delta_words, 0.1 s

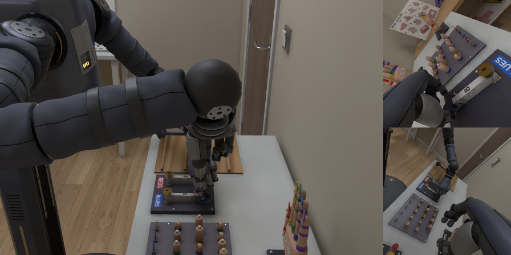R 17 366 550, 0 100 0, 6 0 100, 30, tips 15 25 124, 24 69 126, 6 70 126, -10 40 66, -22 39 59. L 33 662 900, 21 97 -9, 1 9 100, 9, tips 15 -30 125, 16 -65 126, 6 -44 70, -10 -40 62, -21 -39 56. Camera 699, 0 45 89, 100 0 0

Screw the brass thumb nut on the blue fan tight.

R right 0t500500500i500500500m500500500r500500500l500500500 L right 0 open 3t500502500i500499500m500500501r500500502l500500502
